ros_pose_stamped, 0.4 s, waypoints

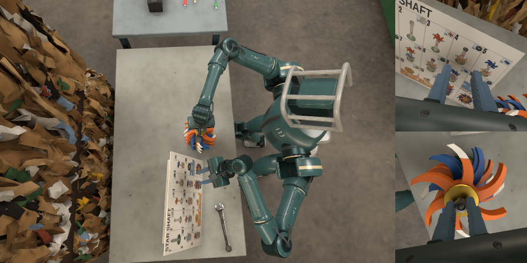R 446 -4 235, -1 1 -100, 100 5 0, 18. L 462 225 317, 70 13 -71, 18 -98 0, 31. Base. Camera 488 301 1332, -2 -26 -97, -100 6 1
right_pose: {position: {x: 0.4457, y: -0.0044, z: 0.2353}, orientation: {x: -0.691, y: -0.723, z: -0.003, w: 0.007}}
right_gripper: {position: 0.0178}
left_pose: {position: {x: 0.4618, y: 0.2254, z: 0.3175}, orientation: {x: -0.920, y: -0.082, z: -0.382, w: 0.035}}
left_gripper: {position: 0.0311}
base: {forward: 0.0000, left: 0.0000, turn_left: 0.000}

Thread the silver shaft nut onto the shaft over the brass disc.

right_pose: {position: {x: 0.4467, y: -0.0044, z: 0.2333}, orientation: {x: -0.933, y: -0.360, z: 0.002, w: 0.005}}
right_gripper: {position: 0.0004}
left_pose: {position: {x: 0.4624, y: 0.2254, z: 0.3172}, orientation: {x: -0.920, y: -0.082, z: -0.381, w: 0.035}}
base: {forward: 0.0000, left: 0.0001, turn_left: 0.000}
